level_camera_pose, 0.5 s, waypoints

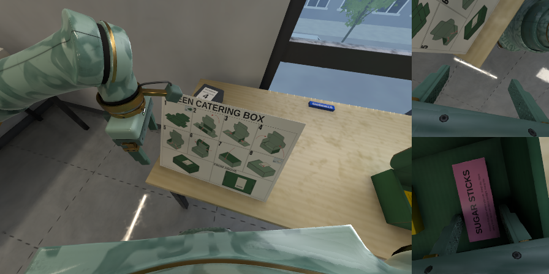R 793 533 33, 10 95 29, 95 -1 -30, 56. L -140 302 194, -1 100 0, 2 0 -100, 90. Base. Camera 1336, 0 82 57, 100 0 0
R698633258510595529595499470056 L465576298499600500502500400090 B500500500

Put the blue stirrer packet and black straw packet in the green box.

R699618258510595529595499470056
